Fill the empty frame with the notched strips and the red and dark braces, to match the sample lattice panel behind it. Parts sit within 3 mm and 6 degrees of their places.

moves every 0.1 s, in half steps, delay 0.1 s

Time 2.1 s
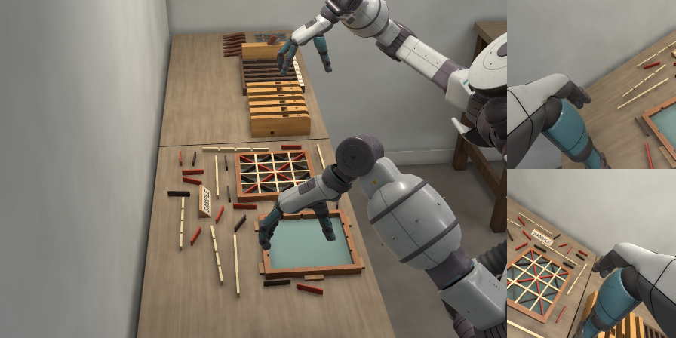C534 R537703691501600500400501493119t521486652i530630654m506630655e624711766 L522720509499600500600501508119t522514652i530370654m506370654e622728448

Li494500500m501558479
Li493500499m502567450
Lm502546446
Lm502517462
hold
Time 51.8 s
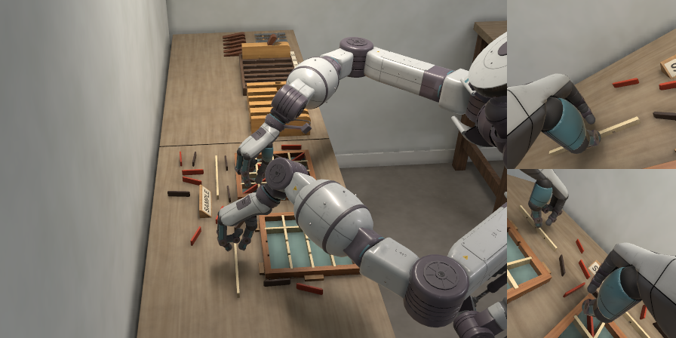C534 R493760622492599494411490455005t522540653i524576655m509554593e582712735 L484764554492600499597507522005t522460653i524424655m509446593e590729474

R437502552502538500500e491492489
R439508551502538500500
R439514551502540500500
R439520551502540500500
R441526549502538500500
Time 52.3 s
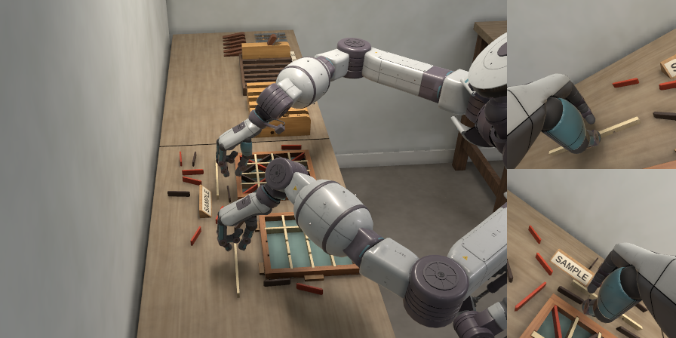C534 R477762636492600497401491487005t522540653i524576655m509554593e580712732 L484764554492600499597508522005t522460653i524424655m509446593e590729474

R450524540502532500500
R465520528500522500500e488502485
R480510516500512500500 L500500500
R493504507
hold
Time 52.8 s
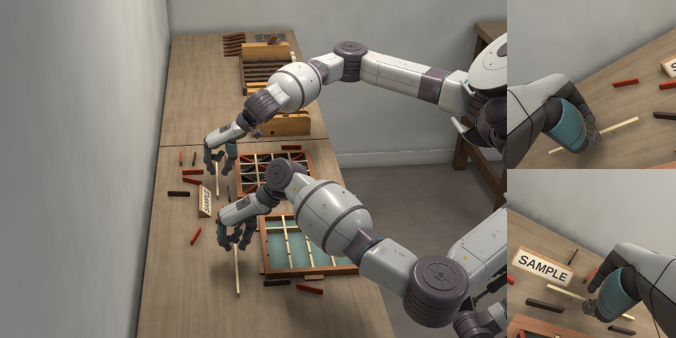C534 R468766644492600499401492508005t522540653i524576655m509554593e577713729 L484764554493600499597507522005t522460653i524424655m509446593e590729474

hold
hold
L500512500
L500526502502500500500t500499500
L500536502t500495500i500504500
L500536500
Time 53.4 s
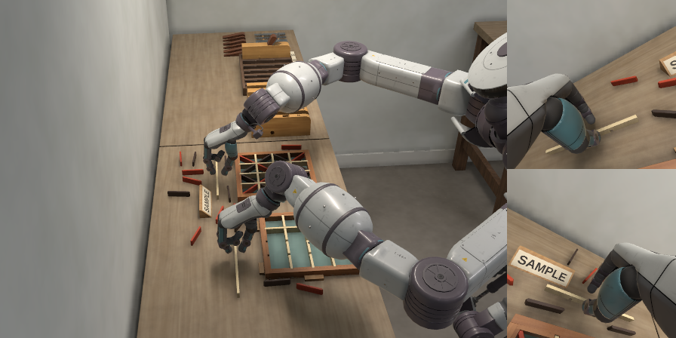C534 R468766644492600499401492508005t522540653i524576655m509554593e577713728 L484767555493600500597507522004t522459653i524424655m509446593e591731474

L500530500t500495500
L500520500t500495500i501504500
L500510500500500502500
Lt500495500i501504500
Lt500498499i500501499
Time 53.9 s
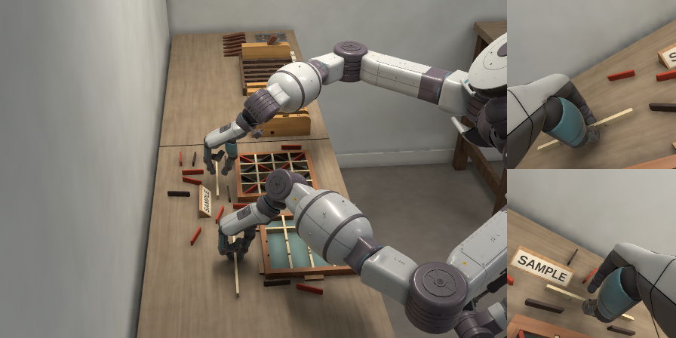C534 R468766644492600499401492508005t522540653i524576655m509554593e577713728 L484772555492600500597508522000t522453654i525429655m509446593e591734474

Lt500495498i500504498m500500497
Lm500501496
hold
Lm500500496
L500502500m500500496
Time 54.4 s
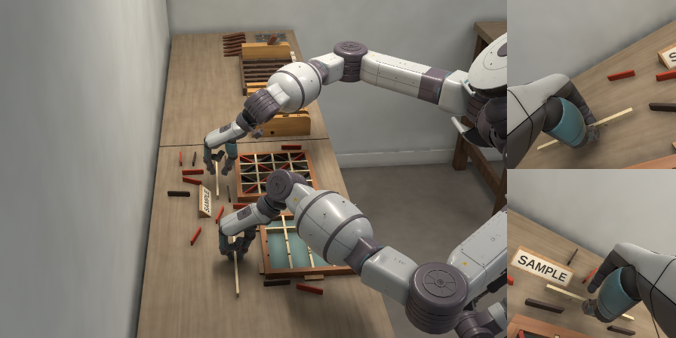C534 R468766644492600499401492508005t522540653i524576655m509554593e577713728 L484772555492600500597508522000t522452653i524430654m509446589e591734474

L498488500m500500496e500488498
L500470500e498478498
L506450499500504500500m500499498
L514442500500512500500
L526444499500522500500
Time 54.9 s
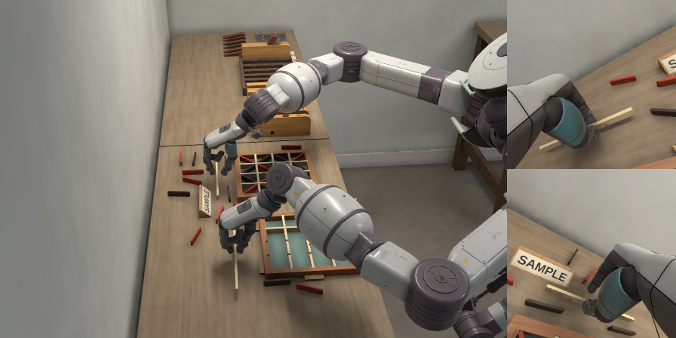C534 R468766644492600499401492508005t522540653i524576655m509554593e577713728 L484766555492600501598508520000t522452653i524429654m509446584e591731473

L538454500498530500500
L544472499498536500500
L546490499500538500500e540492459
L548502498500538500500
L548500498500538500500
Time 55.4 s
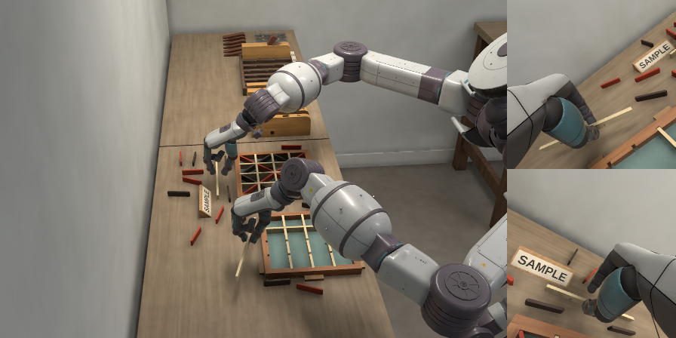C534 R468766644492600499401492508005t522540653i524576655m509554593e577713728 L494758555491600501599509492000t521452653i524429654m509445584e598727466

L548502500500540500500
L548500500500540500500
L548500498500538500500
L548500498500538500500
L548502498500538500500e535496474
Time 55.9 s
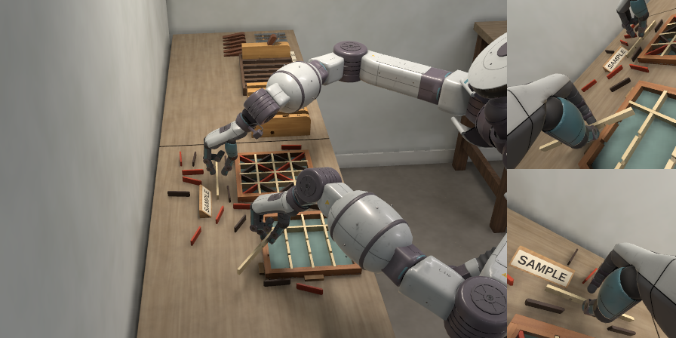C534 R468766644492600499401492508005t522540653i524576655m509554593e577713728 L507758555491600502591509459000t521452653i524429654m509445584e608728457

L548502500500540500500
L546500499500538500500
L548502498500538500500
L548500500500538500500
L548500500500540500500
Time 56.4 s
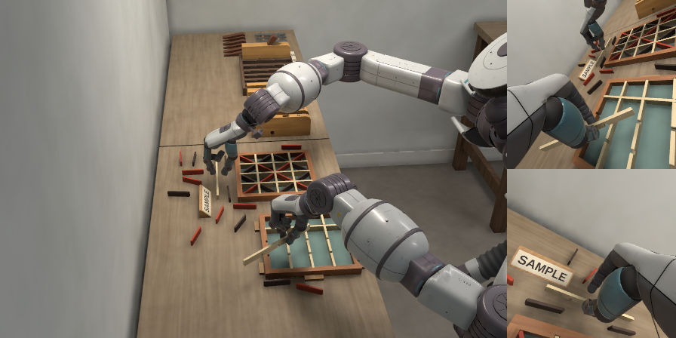C534 R468766644492600499401492508005t522540653i524576655m509554593e577713728 L519758555490599504572510431000t521452653i524429654m509445584e617728451

L546502501500540500500
L546504499502538500500e521502488
L546510499502538500500e521502488
L548516498500538500500
L546524501500538500500
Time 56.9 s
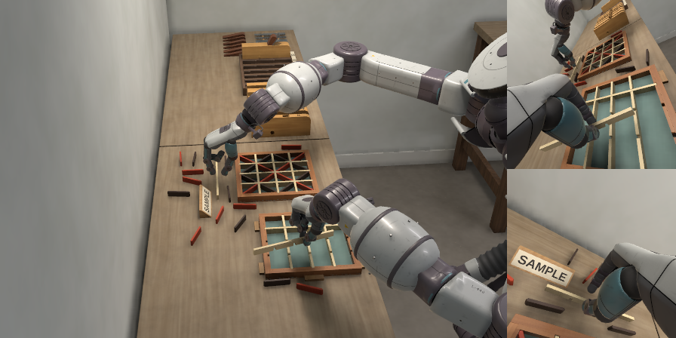C534 R468766644492600499401492508005t522540653i524576655m509554593e577714728 L531759555491599507545511411000t521452653i524429654m509445584e623729448

L544528499500536500500
L532524498500528500500
L522516499500518500500
hold
hold
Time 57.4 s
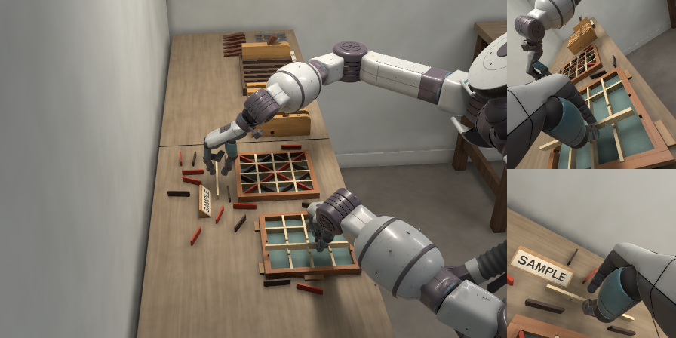C534 R468766644492600499401492508005t522540653i524576655m509554593e577713728 L540764555491599509523511403000t521452653i524429654m509445584e626732446

hold
L504506498498502502500
L510512497495504507500
L510512497
L506508499498500504500
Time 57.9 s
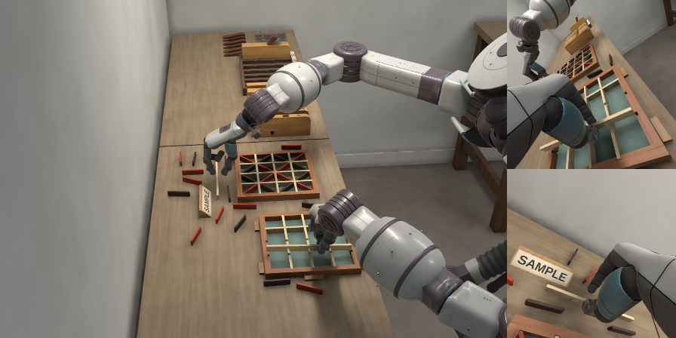C534 R468766644492600499401492508005t522540653i524576655m509554593e577713728 L541766554489599507521509403000t521452653i524429654m509445584e627732446

L500508500
L500510500500498502500
L502508500500498496500
L504508500501500492500
L500506500501502490500
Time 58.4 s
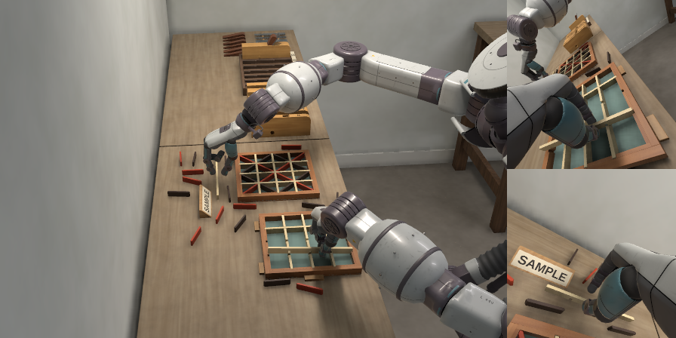C534 R468766644492600499401492508005t522540653i524576655m509554593e577713728 L541768554489599507522509403000t521452653i524429654m509445584e628733445

L498506500501502492500
L498504502499500492500
L498504502499500494500
hold
hold
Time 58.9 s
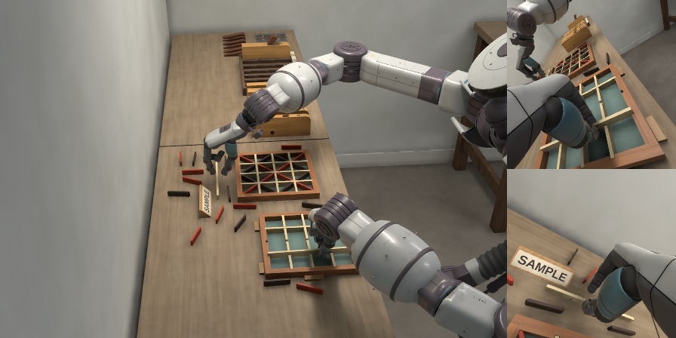C534 R468766644492600499401492508005t522540653i524576655m509554593e577713728 L541769555496600507522508403000t521452653i524429654m509445584e625734447

hold
R496512500 L500508500
R492526501t499501500i500497500 L500514500t501497499i500503499
R490538499500498500500t499504500i500493500 L498516500t500499500i500501500
R492536499t500505500 L498512500t500501500i500499500
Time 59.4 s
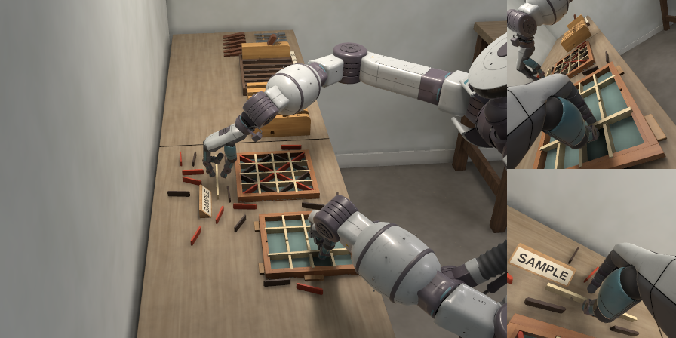C534 R467769644492600499401492508004t521541653i524575656m509554593e576715728 L541771555496600507522508403000t521452653i524429654m509445584e625734447

R496530500t500505500i501493500
R500520502t500505500i501494499 L502504500t500501500i500499500
Rt500504500 Li500499500
R500504500t501502499i501495498m500500499 Lt500504500i499497500
Rt500504498i501493498m500500496 Lt501505500
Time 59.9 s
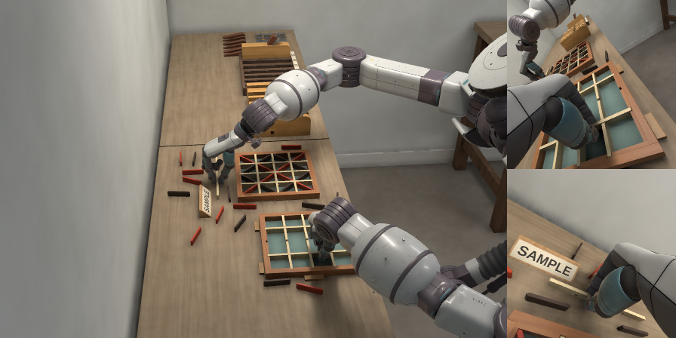C534 R466774644492600499401492507000t521546654i525568656m509554593e576718728 L541771555495600507522508403000t520453653i524428654m509445584e625735447

L498500500t501505500i500498500e498492500
Rm500500496 L498486500t501505501
Rt501504499i501495498m500500496 L498468500t501504501i500501500
L494450501500498500500t500503500i499500500m500500503
R500500500m500500496 L482442502500494500500i500499500m500502505
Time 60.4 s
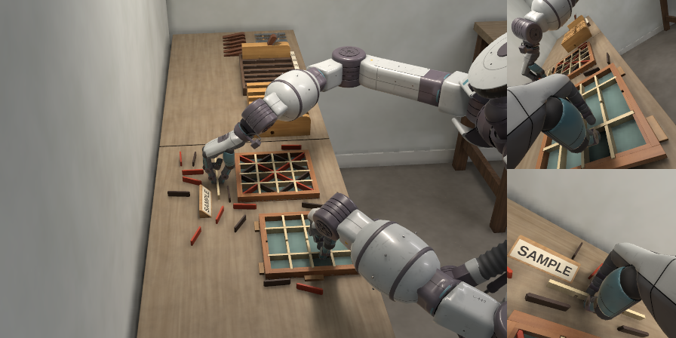C534 R466774644492600499401492507000t521545653i525567655m509555587e576718728 L541767555496600507522508403003t521459653i524426654m509445584e625733447

R500486500 L458446503500484498500t500501500
R500468498e500480500 L432454504500474498500m500501504e464478518
R507450491500494500500e502472502 L412474506500466498500m500500503e458482523
R518444482500488500500e505472506 L402490505500460500500e457488527
R536446466500478500500e507478509 L398502506500458500500i499499501m500499502e453494532
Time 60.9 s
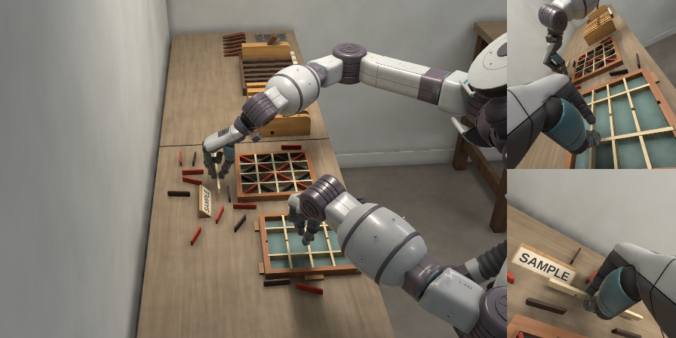C534 R467768643492600499400492504000t521545653i525567655m509555584e576715728 L526757555496600507540508409004t521460653i524425654m509447590e617729451

R549454450502470500500e507482509 L396502506500458502500m500499502e455494531
R557474439502466500500e507490509 L396502506500458502500e452492536
R559492437502464500500e507498509 L398502506500458502500
R561500437500462498500e507502509 L396502506500458502500
R561500437500462498500e502504504 L396502508498458502500
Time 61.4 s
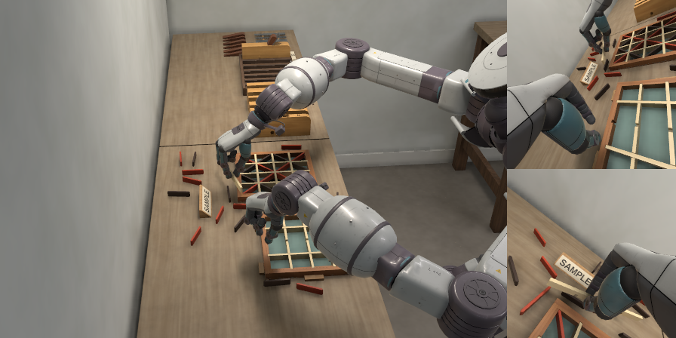C534 R480760629492600498403492477000t521545653i525567655m509555584e578711730 L500757557495600506570507429005t521460653i523424655m509446592e605727460

R561500437500462500500e502504504 L396500508498458502500
R563502434500460500500e500500500 L398504508498458502500
R561500437500460500500 L396502506500458502500
R561500435500462500500 L398502506500458502500
R561502437500462500500 L400504505498460502500
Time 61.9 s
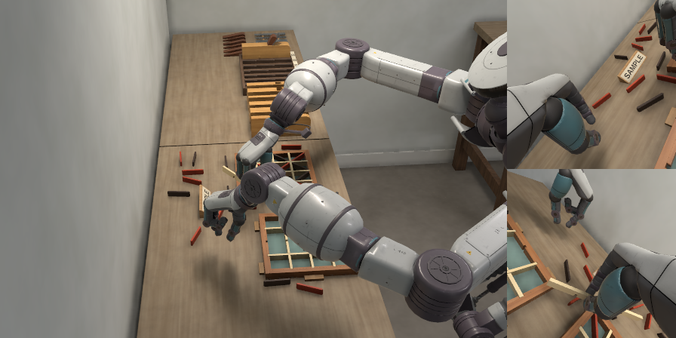C534 R496760613492600497416492446000t521545653i525567655m509555584e578711730 L474757558495600504591507459005t521460653i523424655m509446592e591724473

R561502435500462498500 L406502507498462502500
R561502437500462498500e488500483 L428502504498470502500e464486552
R563502434500462500500e486496480 L454500501498480504500
R563500436500462500500 L478500499498490504500
R563500434500462500500
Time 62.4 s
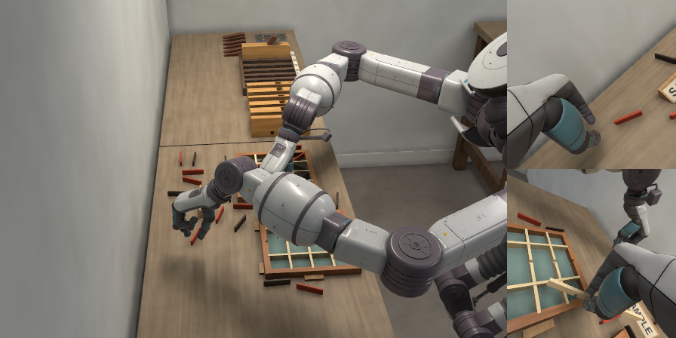C534 R512760597493600495438492422000t521545653i525567655m509555584e575712726 L456757559494600503598507483005t521460653i523424655m509446592e580721488

R561502435500462500500
R561504435500462500500
R559510437500462500500e478512466
R559516437500462500500e478512464
R559522439500462500500e478516462
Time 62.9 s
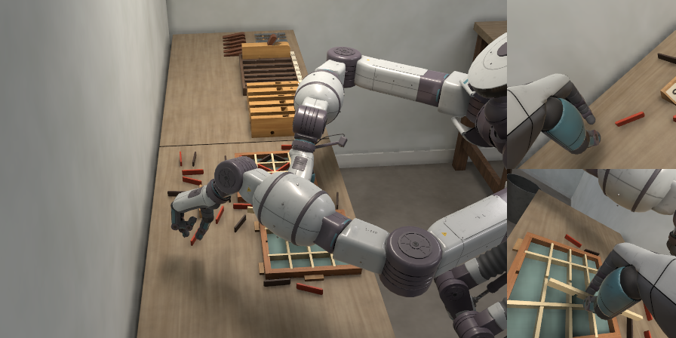C534 R527761580494600493467492406000t521545653i525567655m509555584e570714719 L456757559493600502598508484005t521460653i523424655m509446592e579722488

R556524441500466500500e477520460
R541522455500474500500e482518468
R527514471498482500500e490512479
R513504488e497506492
R506502497
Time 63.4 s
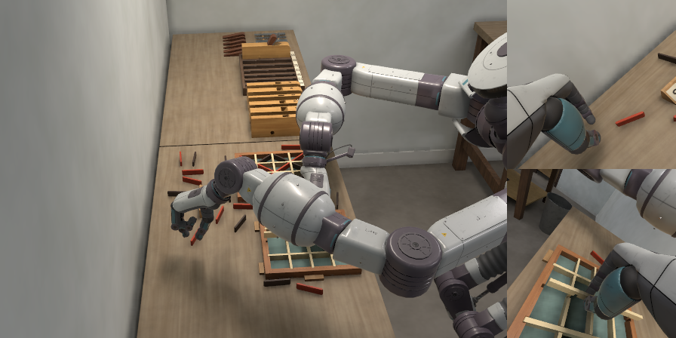C534 R538766569495600492491491401000t521545653i525567655m509555584e565717710 L455757559493600503598508483005t521460653i523424655m509446592e579722488

R500500500500500498500t502505499
hold
hold
hold
R502504502503496506500
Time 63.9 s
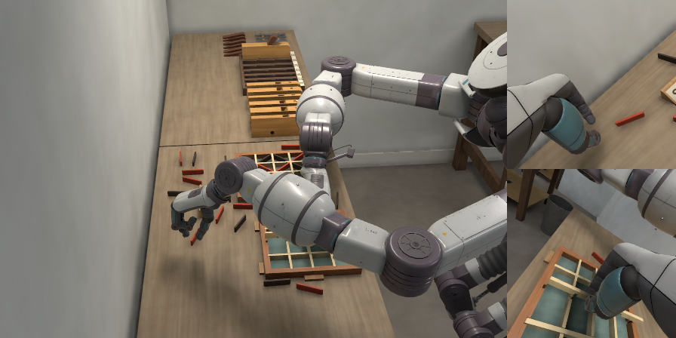C534 R538766569496600492491491401000t522545653i525567655m509555584e565718709 L456757559493600502598508483005t521460653i523424655m509446592e579721488

R506508501505494511500
R506510499505496511500
R504508500503500508500
R502508500
R500506500
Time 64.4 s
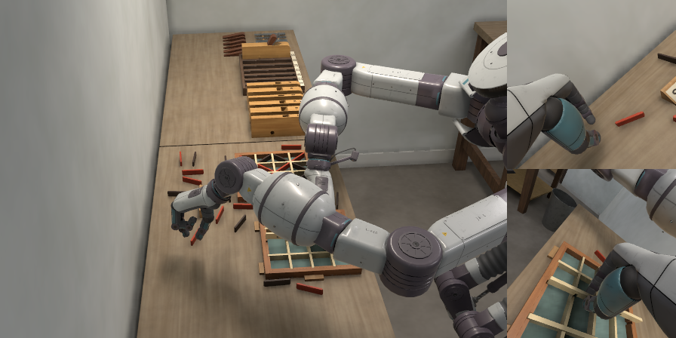C534 R539768569489599494494494400000t522545653i525567655m509555584e565717709 L456757559493600502598508483005t521460653i523424655m509446592e579721488

R500508500500502496500
R502508500499500492500
R502508500499500490500
R500504500501498492500
R498504500501498492500
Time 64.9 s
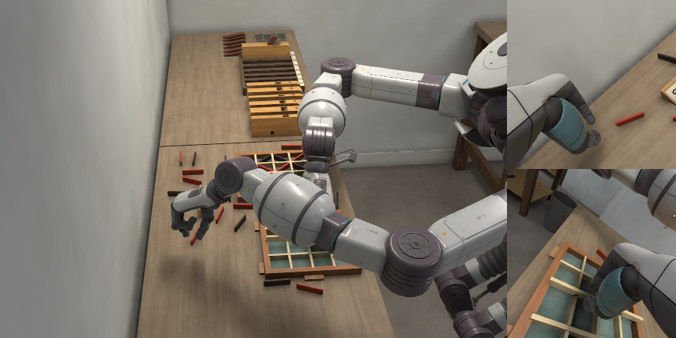C534 R539770569494600494493494400000t522545653i525567655m509555584e565719709 L456757559493600502598508483005t521460653i523424655m509446592e579721488

R498504498
R500502500500500496500
R500500500
hold
hold
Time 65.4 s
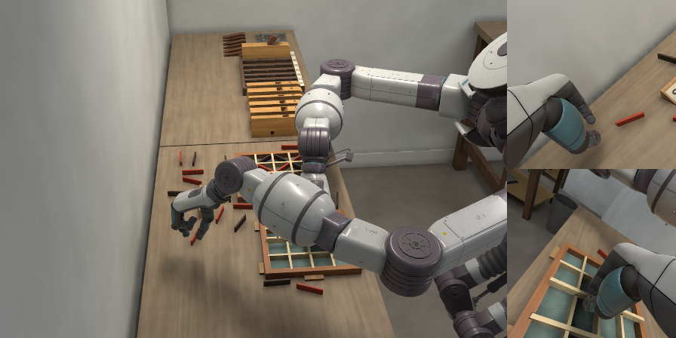C534 R539770569498600494494494400000t522545653i525567655m509555584e565720708 L456757559493600502598508483005t521460653i523424655m509446592e579721488

hold
R500508500 L500510518
R500514500t500504499i500497499 L500522538
R500516500t500501500i500499500 L499532559
R498514500t500499500i500501500 L498532567
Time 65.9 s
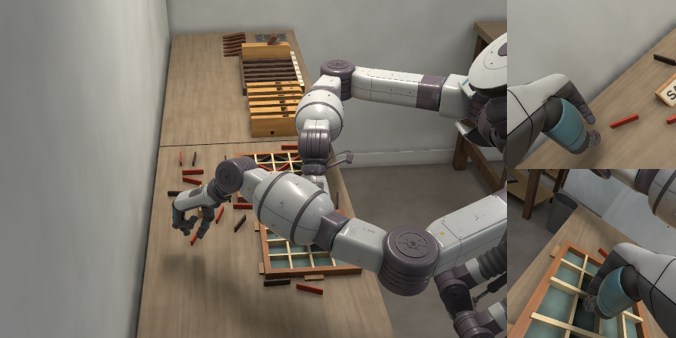C534 R539772569498600494494494400000t522545653i525568655m509555584e565721708 L456760564493600503598508483005t521460653i523424655m509446592e578722490

L498530569
Rt500499500i500501500 L499528559500498500500t500498500i500503500e482508534
Ri500501500e500492500 L500536536t500495500i501507500e490510519
Rt500496500i500503500 L500542514
Rt500493500i499507500m500500503 L500536500t500495500i501507500
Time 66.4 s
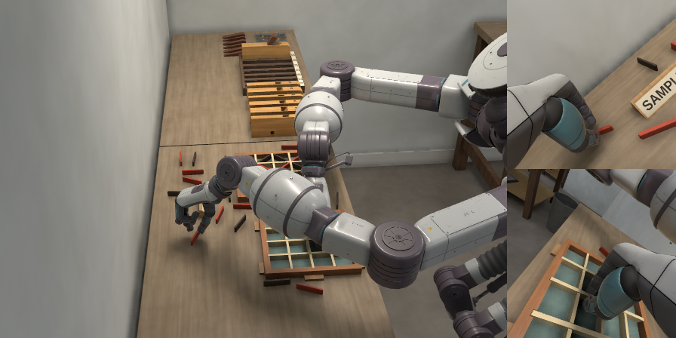C534 R539773569498600494494494400000t522544653i525570655m509555584e565722708 L455768578493600502598507484000t521457653i524428656m509446592e574726498

R500500498t500493500m500500506 L500524498t500496500i501506500
R500486500t500493500i499504500m500500507 L500510500t500498500
R500470502t500495500m500500503 Lt501497499i501506498m500500499
R499456508t500501500m499500503 Lt501496498i501505498m500500496
R500450516500502500500t500504500
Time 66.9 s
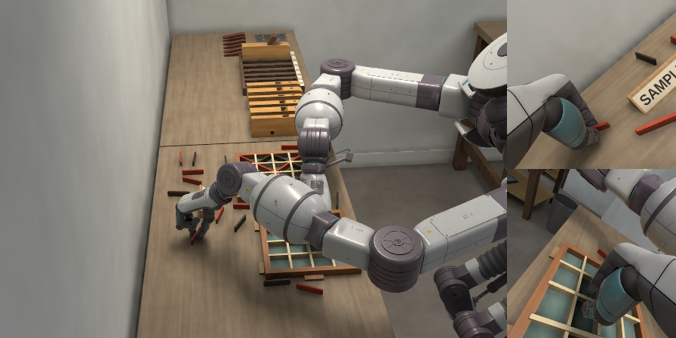C534 R539769569498600494494494400009t521536653i524576655m509554590e564720708 L455772578493600503598507484000t521456654i525434655m509446592e574728498

R499452540500508500500m500500502 Lm500500496
R495460563500514498500e531474559 Li500502499m500500496
R492478586500520498500m500500501e543482576
R493494595498522498500e554492586 L500500500m500500497
R493510599498522498500e561508590 L500488500
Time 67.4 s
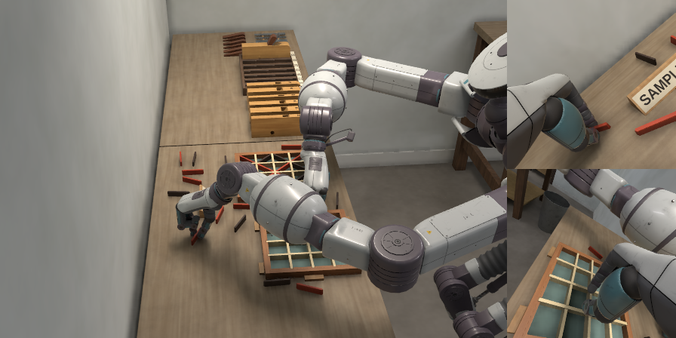C534 R538760583498600494483494402005t522540653i524576655m509554592e570714719 L455772578493600503598508484000t521457653i525435655m509446586e574729498

R491516600498522498500e562510581 L502470498
R493524595500520498500e561512574 L513452492500502500500
R494524589500518498500e560508568 L530444482500506500500i500501499m500499499
R496520567500514498500 L559446467502512498500
R499514544500510498500 L583458452502516498500
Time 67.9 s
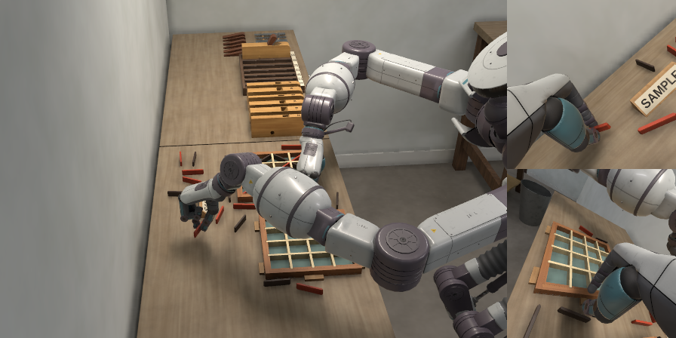C534 R536765607498600493466492406005t522540653i524576655m508554593e586716739 L459763575493600503598508482000t521457653i525436655m509445584e576725495

R498506518 L596474443504520498500e563494402
L604492440504520498500e571498401
L606500439504520496500
L606504442504520496500
L606510443504522496500
